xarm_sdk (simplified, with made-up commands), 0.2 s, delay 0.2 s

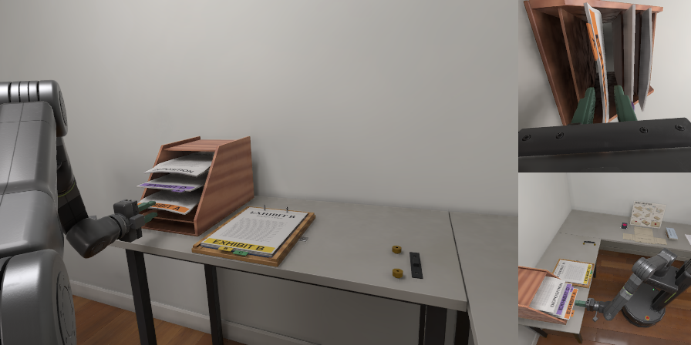R 544 585 877, 96 29 0, 0 0 100, 27. Base. Camera 36 -339 1209, 72 66 -23, 66 -75 -6
arm.set_servo_cartesian([544.0, 585.2, 876.9, 89.8, 0.2, 106.7])
arm.set_gripper_position(206)
base.move(0.0, 0.0, 0.0)

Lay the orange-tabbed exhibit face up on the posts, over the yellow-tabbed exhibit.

arm.set_servo_cartesian([575.1, 594.3, 874.7, 89.8, 0.2, 106.8])
